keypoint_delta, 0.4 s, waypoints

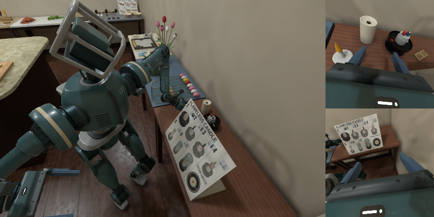R -259 481 159, 85 48 21, 25 -2 -97, 110. L 211 740 800, 90 44 -2, 2 -8 -100, 74. Base. Camera 817, 0 68 73, 100 -1 0

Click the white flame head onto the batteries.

R500500500 L455503530504534583438520570 B500500500
